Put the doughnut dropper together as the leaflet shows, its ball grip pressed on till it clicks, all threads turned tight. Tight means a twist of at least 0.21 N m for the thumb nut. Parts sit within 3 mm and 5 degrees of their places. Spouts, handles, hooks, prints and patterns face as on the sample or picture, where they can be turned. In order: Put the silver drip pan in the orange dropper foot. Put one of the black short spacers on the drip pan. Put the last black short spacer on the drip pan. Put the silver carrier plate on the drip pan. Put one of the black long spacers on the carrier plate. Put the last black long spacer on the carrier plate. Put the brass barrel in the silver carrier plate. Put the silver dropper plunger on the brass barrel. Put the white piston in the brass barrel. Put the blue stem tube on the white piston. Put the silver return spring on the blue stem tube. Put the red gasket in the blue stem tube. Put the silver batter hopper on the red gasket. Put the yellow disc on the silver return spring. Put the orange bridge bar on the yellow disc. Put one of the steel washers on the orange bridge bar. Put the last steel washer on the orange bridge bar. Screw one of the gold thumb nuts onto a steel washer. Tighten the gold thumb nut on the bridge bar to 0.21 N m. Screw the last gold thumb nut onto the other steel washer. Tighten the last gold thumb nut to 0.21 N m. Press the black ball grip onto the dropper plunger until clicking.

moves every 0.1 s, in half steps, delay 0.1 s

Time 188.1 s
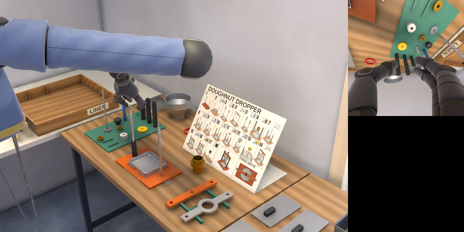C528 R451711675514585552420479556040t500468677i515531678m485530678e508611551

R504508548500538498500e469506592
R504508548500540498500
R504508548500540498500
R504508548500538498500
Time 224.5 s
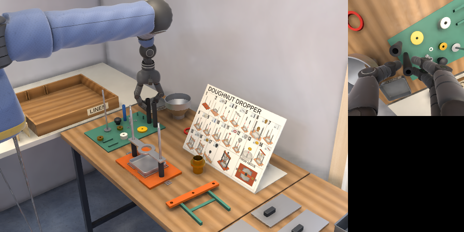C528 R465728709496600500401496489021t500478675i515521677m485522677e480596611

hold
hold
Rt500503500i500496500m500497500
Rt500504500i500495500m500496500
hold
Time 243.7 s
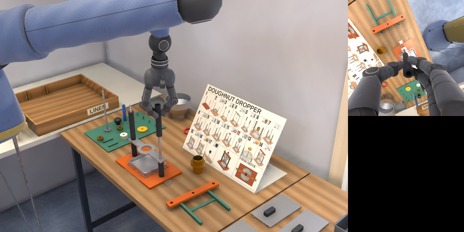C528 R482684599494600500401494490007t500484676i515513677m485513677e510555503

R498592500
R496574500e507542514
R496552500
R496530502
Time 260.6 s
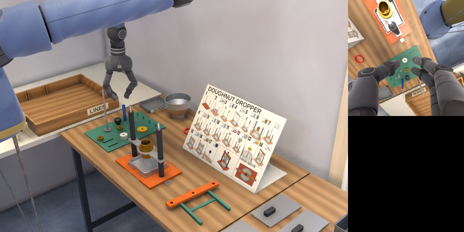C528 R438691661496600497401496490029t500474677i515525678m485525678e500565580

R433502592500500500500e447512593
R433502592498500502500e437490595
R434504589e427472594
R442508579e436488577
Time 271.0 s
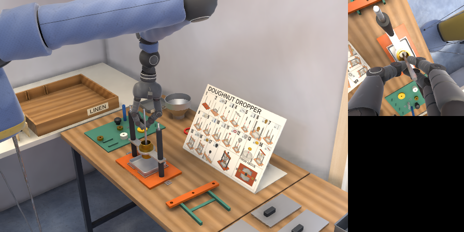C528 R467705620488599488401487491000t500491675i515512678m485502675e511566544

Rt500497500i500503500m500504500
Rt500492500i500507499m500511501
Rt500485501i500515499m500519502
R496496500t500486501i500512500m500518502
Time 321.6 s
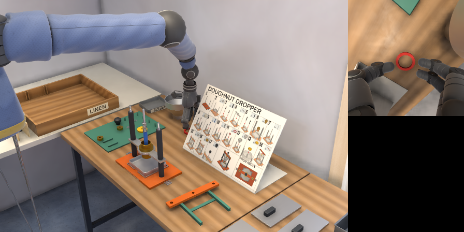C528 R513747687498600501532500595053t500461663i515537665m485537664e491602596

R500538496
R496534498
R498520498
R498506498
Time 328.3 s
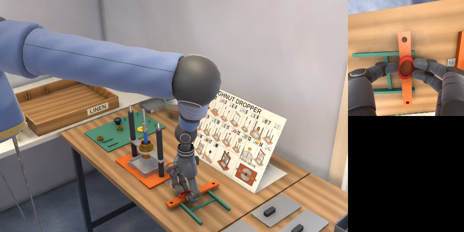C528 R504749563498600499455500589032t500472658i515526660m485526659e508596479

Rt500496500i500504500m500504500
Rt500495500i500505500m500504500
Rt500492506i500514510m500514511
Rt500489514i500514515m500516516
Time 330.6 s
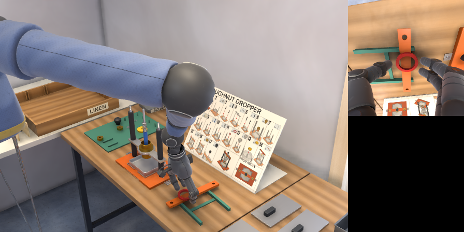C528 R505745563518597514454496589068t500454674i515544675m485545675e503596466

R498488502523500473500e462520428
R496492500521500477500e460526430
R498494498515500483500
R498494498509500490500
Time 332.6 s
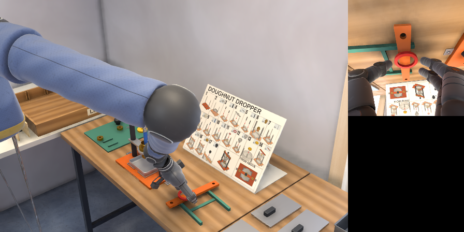C528 R505746563538587529453491588068t500454674i515544675m485545675e495602451

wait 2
Rt500501502i500497501m500497501
hold
Rt500502502
Rt500504501i500497501m500497501
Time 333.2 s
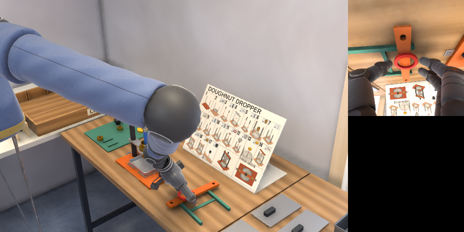C528 R505747563538587530453491588065t500455676i515542675m485542676e495602451

Rt500505501
Rt500505500i500497501m500497501
Rt500504500i500497501m500497501
Rt500503500
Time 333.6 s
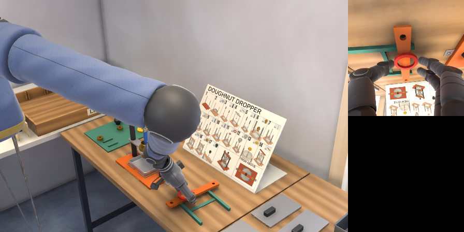C528 R505746563538587530453491588057t500460676i515539676m485540677e495602451

Ri500497501m500497501
Rt500503500m500497501
Ri500497501m500497501
Rt500503500m500496500
Rt500503501i500497501
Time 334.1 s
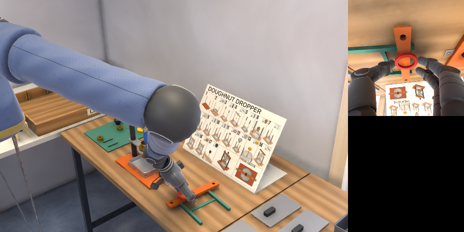C528 R505746563538587530453491588052t500462677i515538678m485536678e495602451

hold
R498496500t500501500i500497501
R498486500t500500499i500496500
R496474500
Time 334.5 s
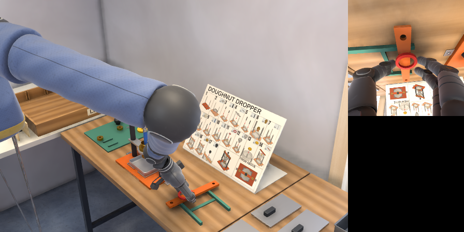C528 R505746563538587530453491588049t500464677i515536679m485533678e495602451

R492452504
R488430509
R479410517
R469400524e498470494
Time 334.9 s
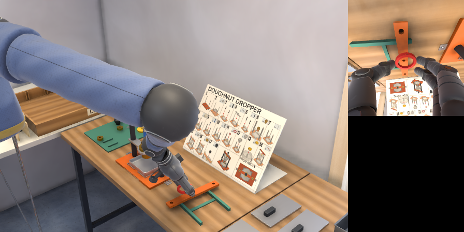C528 R504737564538587530453491588049t500462677i515534679m485533678e493599447

R463396530t500499500i500498500e506468506
R460396534
R458398536t500499500i500497500
R458398536
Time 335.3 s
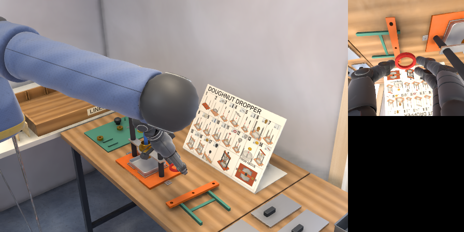C528 R497716570538587530453490588049t500462677i515534679m485533678e494593448

R458400540
R454402546t500502500i500497500e542460582
R453412556496502500500t500503500e552452611
R449412569t500504500
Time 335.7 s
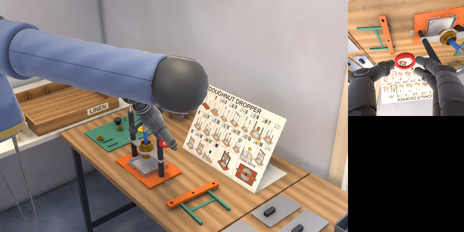C528 R488697578538587531453489588050t500461677i515532679m485533678e500587458

R448426581e552456648
R448456583t500504499e542472652
R450462587e532470659
R452468589e520468653
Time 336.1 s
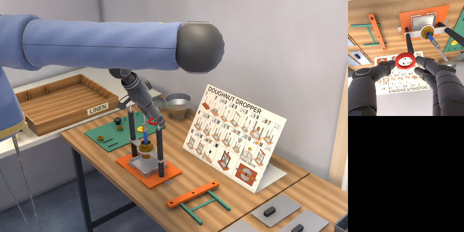C528 R479682594538588530453490588047t500463677i515532679m485533678e511577490

R454476586500502500500e508454648
R456488580e495434642
R465508560e488440613
R478528537e488466573
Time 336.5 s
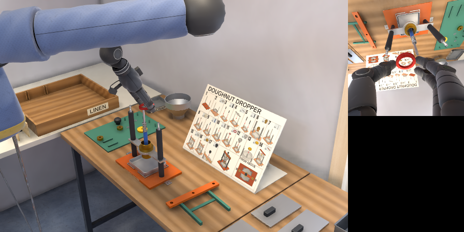C528 R470678612539588529454490588046t500464676i515532679m485533678e513566525

R489550517500500500500e498508532
R494566504e506546506
R498574498e508564498
R496574500
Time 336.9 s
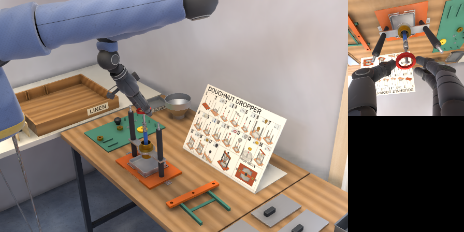C528 R467688618539588529455491589046t500464676i515532679m485533678e512565538

R494574500
R494574502
R494572500
R496570498t500498500e506580466
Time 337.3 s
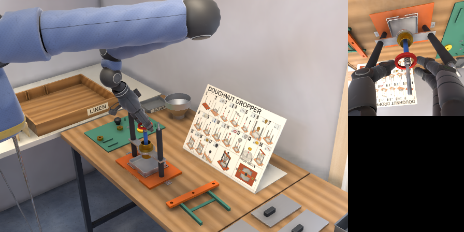C528 R467705618539588529455491589047t500464676i515534680m485533678e513579540

R496556498t500497500e502566466
R496536498t500497500e505542472
R496516502e501520480
Rt500503500e505510480
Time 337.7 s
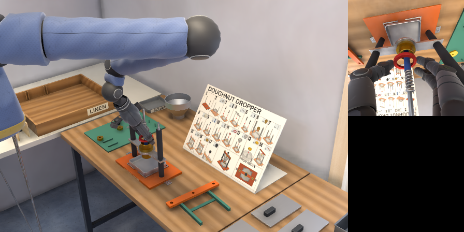C528 R467717618539587529455491589052t500459677i515533680m485533678e513591538

R496498500t500505500
hold
hold
hold
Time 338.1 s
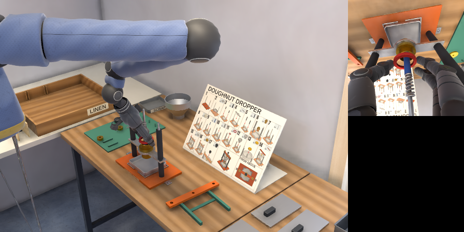C528 R467718618539587529454491589052t500459677i515534680m485533678e513593537

hold
hold
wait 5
R496500502502500502500
R494502504504500502500
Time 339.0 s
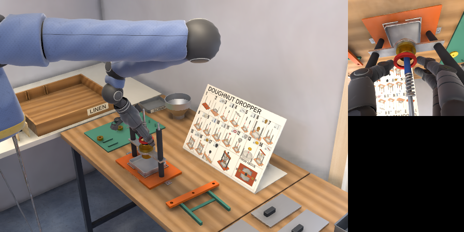C528 R467718618539587529454491589052t500459677i515535680m485533678e513593537

R494508502506500504500
R492512502
R494514500
R494512502502498502500
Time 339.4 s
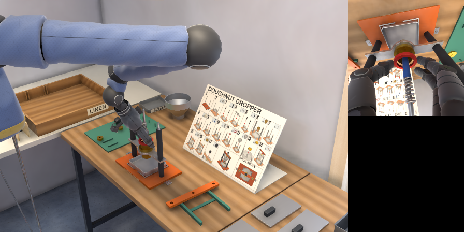C528 R467721618537587532455487588052t500459677i515535680m485533678e513595532

R496510502e499508476
R496508500e499504486
R496504500t500506499e497506490
Rt500508498e497504486
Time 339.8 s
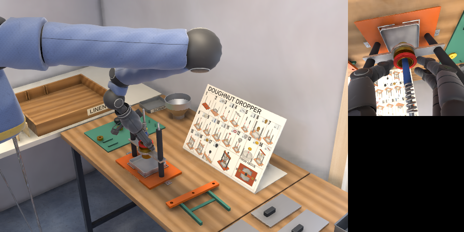C528 R467723618536587532454486588052t500459677i515535680m485533678e513597530

Rt500510498
hold
Rt500499499i500505500m500506500
Rt500495500i500506501m500506501
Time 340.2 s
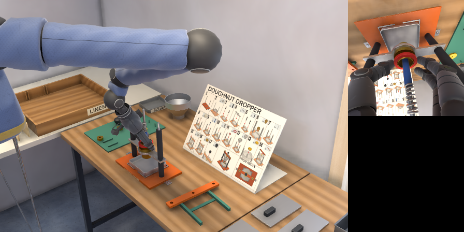C528 R467724618536587532454486588051t500461677i515536680m485533678e513597530

Rt500494500i500506501
Rt500492500i500506500m500506500
R496498500t500495500i500503499
Rt500498500i500503499m500504500
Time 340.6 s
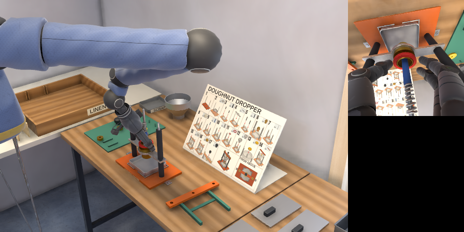C528 R467724619536587533454486588065t500453676i515543681m485540678e513597530

Rt500501500i500503499m500503500
Ri500502499
hold
Rt500501500i500500499m500501500
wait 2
R498490500
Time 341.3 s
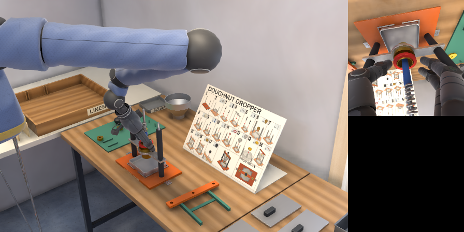C528 R467724618536587533454486588068t500454676i515545679m485544678e513598530

R498482498
R498478498
R498478498
hold
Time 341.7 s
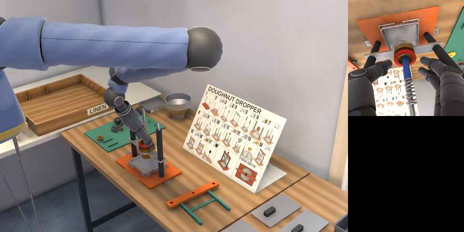C528 R467721618536587533454486588068t500454676i515545679m485544678e514596529

R498494500
R498498500500502498500
hold
hold
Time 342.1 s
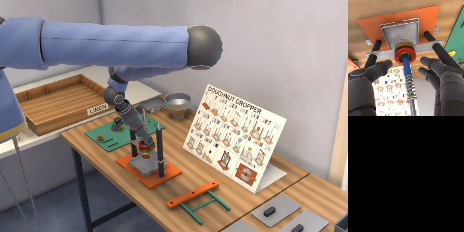C528 R467720618537587533455486588068t500454676i515545678m485544678e514595529

Rt500506500i500494500m500495500
hold
Rt500506500i500494500m500495500
Rt500506500i500494500m500495500
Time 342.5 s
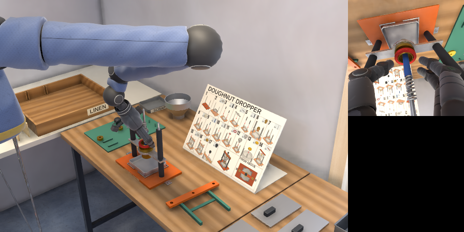C528 R467720618537587532455486588060t500458677i515540679m485540678e514595530

Rt500506500i500494500
Rt500506500i500495500
Ri500496500
Rt500502500
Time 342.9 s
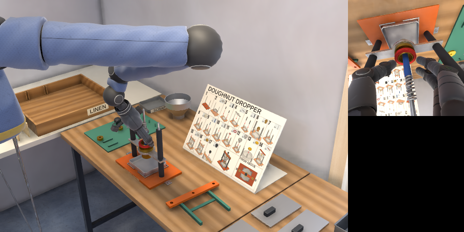C528 R467720618537587532455486588048t500465677i515535679m485537678e514595530

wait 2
R496502500
R496506500
R496510500
R496512500
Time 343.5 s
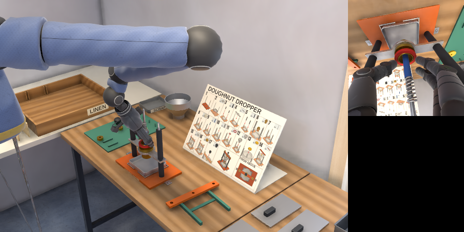C528 R467721618537587532455486588046t500466677i515533679m485537678e514596530

R496514500i500499499
R496512500
Ri500500499
hold
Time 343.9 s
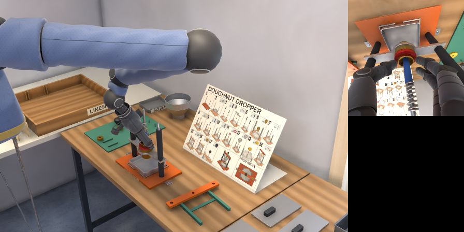C528 R467723618537587532455486588046t500466676i515533678m485537678e513598530

Rt500499501i500499500
hold
hold
R494494498
R490486495
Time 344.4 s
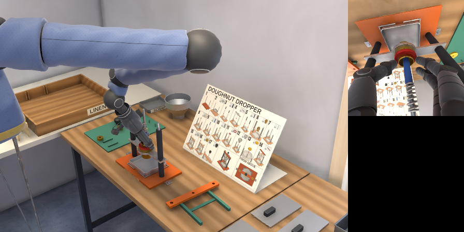C528 R467723618537587532455487588046t500466677i515533678m485537678e513598530

R483468489e502478494
R479448485500500500500t500501499e502464500
R481428487e504448502
R486414491e504434504
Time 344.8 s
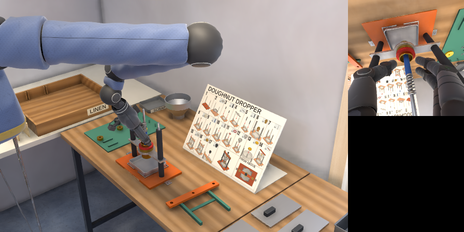C528 R465716615537587533455486588046t500466677i515532678m485537678e514593531

R492404496e500426500
R496400500e498420494
R500400502e497422486
R502404504e495420484
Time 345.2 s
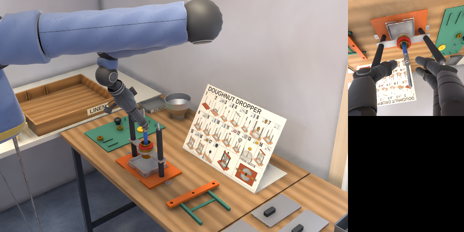C528 R463696615536587533454486588045t500466676i515532678m485537678e514578532

R502416504e491416488
R500434504e488414493
R500454502e488440495
R498470502
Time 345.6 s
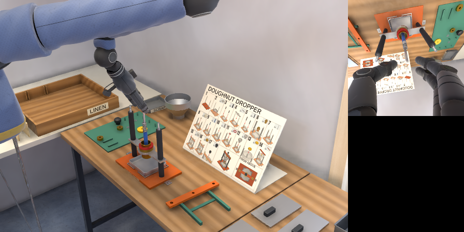C528 R464680616537587533455486588045t500466676i515532678m485537678e512559532

R496488500498500500500
R498494500
hold
hold
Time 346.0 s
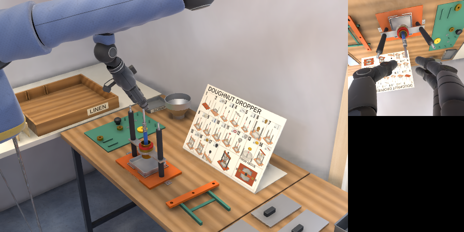C528 R465678616536587532455486588045t500466676i515532678m485537678e511555532

hold
hold
R494498500
hold
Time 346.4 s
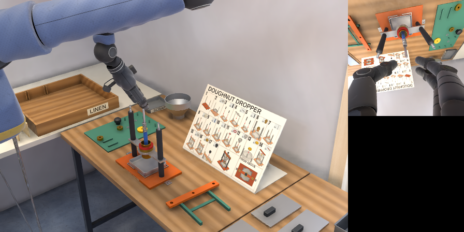C528 R465678616537587532455487588045t500466676i515532678m485537678e511555532

hold
hold
R499500510t500477500i500523500m500518499
R503506522498502502500t500469500i500531500m500527499
R510514540498506504500t500464500i500536500m500533500
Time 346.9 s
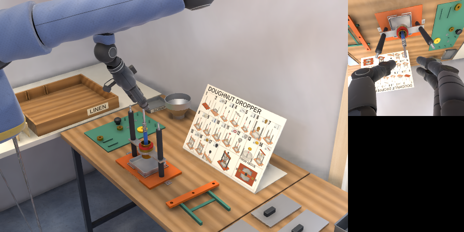C528 R465678617536587532455487588064t500456677i515542678m485544678e511555533

R517520557496508506500t500472500i500530500m500531500
R522526575496510508500t500479500i500522500m500522500e500520532
R525532589495510510500t500487500i500516499m500515499e498522542
R527536595495512512500t500491499e496530548
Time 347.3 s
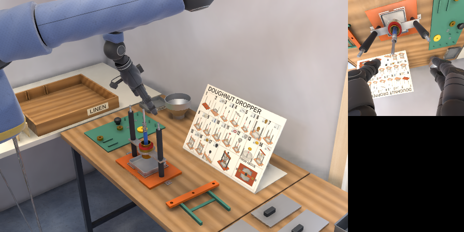C528 R469684630534590527461487591136t500421677i515578679m485579679e510558540

R527536595495512512500t500493500e496532548
R527534597497512510500t500496500e493536556
R527536597497512510500t500499500e491536559
R527536597497512512500e487534561
